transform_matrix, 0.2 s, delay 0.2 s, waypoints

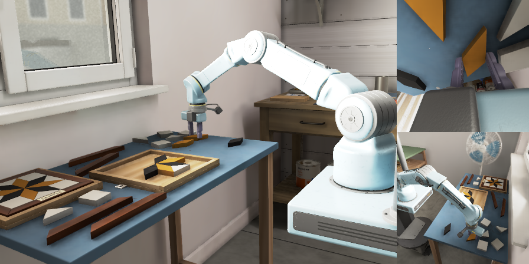R 699 -206 803, 0 0 -100, 97 -26 0, 38. Camera -136 1040 1146, 54 -81 -22, -84 -55 -4
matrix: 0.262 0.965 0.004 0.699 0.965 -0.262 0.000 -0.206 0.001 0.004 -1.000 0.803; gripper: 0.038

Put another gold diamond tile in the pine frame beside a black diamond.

matrix: 0.265 0.964 0.005 0.699 0.964 -0.265 0.000 -0.206 0.002 0.004 -1.000 0.803; gripper: 0.034
